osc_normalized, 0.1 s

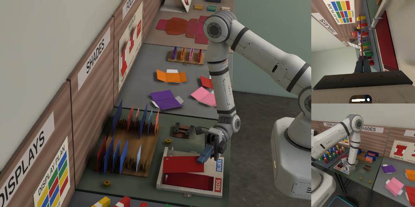R 411 84 95, 38 91 -18, -11 -15 -98, 2. Base. Camera 413 1366 1067, 11 -85 -51, -99 -16 5

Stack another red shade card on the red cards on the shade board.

[-0.008, -0.001, -0.019, 0.035, 0.044, -0.045, 1.00, 0.000, 0.000, 0.000]
